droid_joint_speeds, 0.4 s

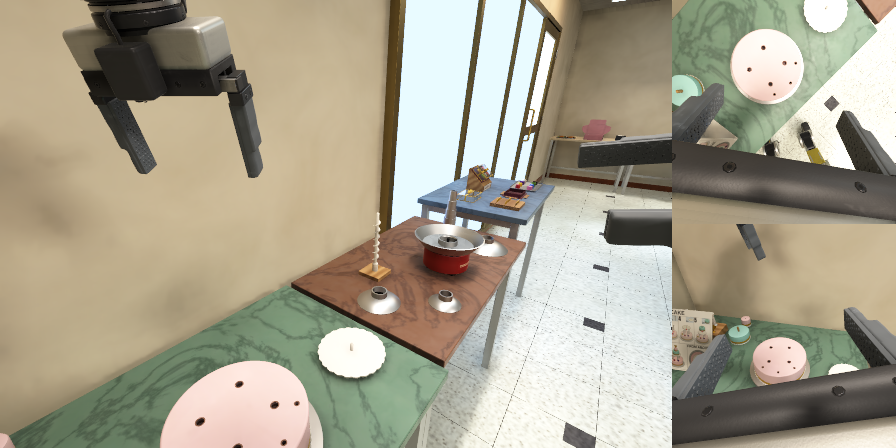R joints 5 57 75 135 -59 87 -7, 259 -308 556, 76 63 -16, 65 -73 22, 110. L joints 121 6 -75 64 -80 101 33, 480 -27 556, 30 -17 -94, -51 -86 0, 110. Torso joints 459. Base. Head -22 21. Camera 126 -35 612, 86 -35 -36, -38 -93 0

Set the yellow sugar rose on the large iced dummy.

[0.00, 0.00, 0.00, 0.00, 0.00, 0.00, 0.00, 0.00, 0.00, 0.00, 0.00, 0.00, 0.00, 0.00, 0.00, 0.00, 0.000, 0.043, 0.000, -0.029, 0.00, 0.00]
